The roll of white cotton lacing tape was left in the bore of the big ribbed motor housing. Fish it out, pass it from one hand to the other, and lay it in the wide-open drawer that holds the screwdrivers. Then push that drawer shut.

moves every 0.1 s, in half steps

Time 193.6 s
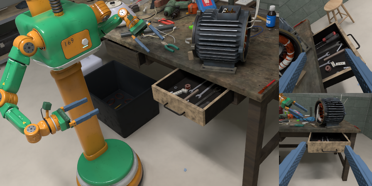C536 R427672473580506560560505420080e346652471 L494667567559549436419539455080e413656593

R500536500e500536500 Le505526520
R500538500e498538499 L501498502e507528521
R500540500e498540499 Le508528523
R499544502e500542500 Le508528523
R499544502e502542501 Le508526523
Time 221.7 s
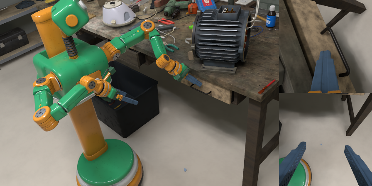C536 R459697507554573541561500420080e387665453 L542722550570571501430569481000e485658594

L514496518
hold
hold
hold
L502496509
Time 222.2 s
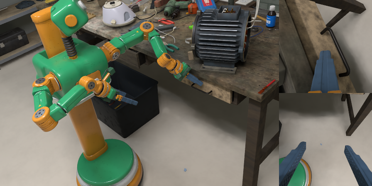C536 R459697507554573541561500420080e387665453 L543722551570572500430569481000e484660595

L494496500501498496510
L477494485501498496509
L461482467501498496539
L440478446
L432472436500502500540
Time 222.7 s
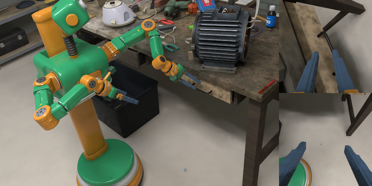C536 R459697508554573541561500421080e387665453 L535720546571570502432570480038e487654589

L436472439500502500533
L445476450499502502524
L461484467
L474490481
L486496490
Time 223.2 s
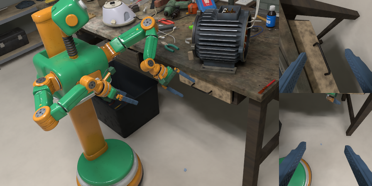C536 R459697507554573541561500420080e387665453 L524714535571570502431570481080e489646577

hold
hold
hold
hold
hold
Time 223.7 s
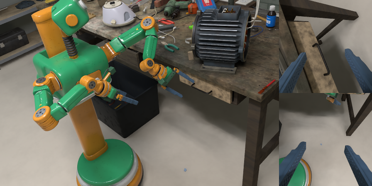C536 R459697507554573541561500420080e387665453 L523714535571571502431570481080e488646576

hold
hold
hold
hold
hold
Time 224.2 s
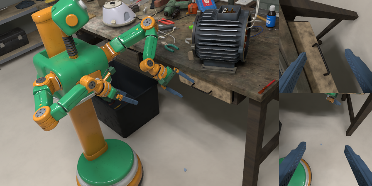C536 R459697507554573541561500420080e387665453 L523714535571571502431570481080e488646577

done
